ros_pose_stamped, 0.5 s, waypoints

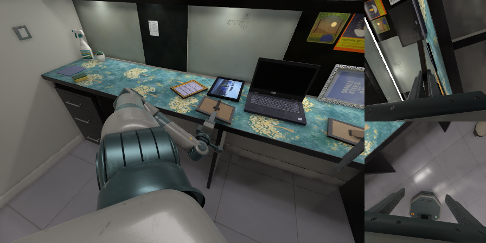R 596 87 205, 0 0 -100, 0 -100 0, 128. L 476 635 66, 69 72 -1, -13 11 -99, 13. Head 69 41. Camera 85 82 604, 27 70 -66, 93 -36 0
right_pose: {position: {x: 0.5961, y: 0.0874, z: 0.2054}, orientation: {x: 1.000, y: 0.000, z: -0.001, w: 0.001}}
right_gripper: {position: 0.1280}
left_pose: {position: {x: 0.4755, y: 0.6347, z: 0.0664}, orientation: {x: -0.634, y: 0.320, z: -0.208, w: 0.673}}
left_gripper: {position: 0.0133}
head: {pan: 1.202, tilt: 0.722}

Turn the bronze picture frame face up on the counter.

right_pose: {position: {x: 0.5961, y: 0.0872, z: 0.2053}, orientation: {x: 1.000, y: 0.000, z: 0.000, w: 0.000}}
left_pose: {position: {x: 0.5015, y: 0.6624, z: 0.1376}, orientation: {x: -0.509, y: 0.492, z: -0.003, w: 0.707}}
left_gripper: {position: 0.0000}
